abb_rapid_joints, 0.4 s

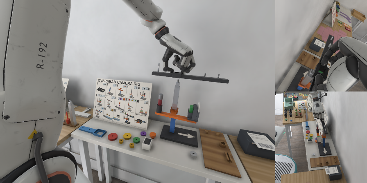R joints -15 11 86 -62 87 72, 670 37 374, 17 9 -98, 33 -94 -3, 18, tips 24 40 155, 25 94 157, 9 63 89, -15 60 80, -31 60 72. Torso joints 472. Camera 74 -211 481, 72 62 -31, 65 -76 1
MoveAbsJ [-14.9,11.2,85.7,-61.8,87.1,71.8], vmax, fine, tool0;
g_MoveTo 17.7;
Set_thumb [24.1,39.5,154.9];
Set_index [24.7,93.8,157.3];
Set_middle [9.2,63.2,88.9];
Set_ring [-14.5,60.3,79.9];
Set_little [-31.2,59.6,72.3];
Set_torso [472.0];

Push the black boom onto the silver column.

MoveAbsJ [-14.1,12.8,84.6,-61.9,85.3,72.7], vmax, fine, tool0;
g_MoveTo 2.6;
Set_thumb [25.9,58.9,146.6];
Set_index [28.1,73.3,147.3];
Set_middle [9.1,62.7,89.5];
Set_ring [-14.8,60.7,79.8];
Set_little [-30.5,59.2,72.6];
